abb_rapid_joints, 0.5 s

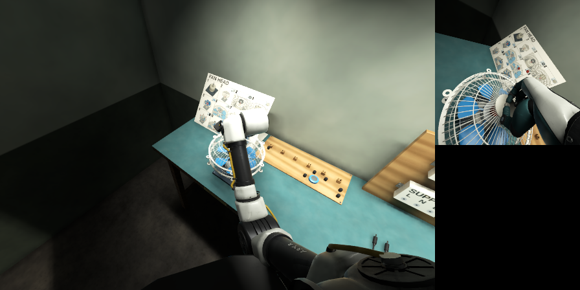R joints 26 -3 103 -9 -92 7, 539 -233 189, 0 0 -100, 99 -17 0, 1, tips 18 34 106, 19 56 108, 6 44 66, -9 41 59, -20 37 55. Torso joints 430. Base. Head -15 46. Camera 71 -24 708, 67 -18 -72, -26 -97 0
MoveAbsJ [26.1,-2.9,103.1,-8.7,-92.2,6.8], vmax, fine, tool0;
g_MoveTo 0.9;
Set_thumb [17.9,34.2,106.3];
Set_index [18.7,56.2,108.0];
Set_middle [6.4,44.0,65.7];
Set_ring [-9.4,40.7,58.8];
Set_little [-19.8,37.3,55.1];
Set_torso [430.4];
Set_base [0.0,0.0,0.0];
Set_head [-15.0,45.9];

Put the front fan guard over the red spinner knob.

MoveAbsJ [24.7,-1.9,104.5,-6.2,-90.9,5.7], vmax, fine, tool0;
g_MoveTo 0.0;
Set_thumb [19.4,47.8,98.2];
Set_index [21.7,42.0,98.4];
Set_middle [6.4,44.0,65.3];
Set_ring [-9.6,41.0,58.3];
Set_little [-19.9,37.3,54.9];
Set_base [-0.1,-0.1,0.0];
Set_head [-14.9,46.0];
